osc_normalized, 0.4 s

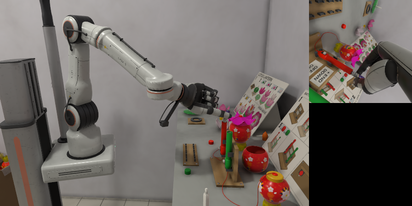R 618 -233 1009, 89 -28 -36, 23 96 -18, 0, tips 22 51 176, 23 81 178, 9 63 90, -15 60 79, -31 60 72. Camera 247 -995 1285, 14 96 -26, 99 -15 -5

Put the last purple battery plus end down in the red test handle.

[-0.043, -0.002, -0.034, 0.106, -0.441, 0.000, 1.00, 0.000, 0.000, 0.000, 0.000, 0.000, 0.000, 0.000, 0.000, 0.000, 0.000, 0.000, 0.000, 0.000, 0.000, 0.000]
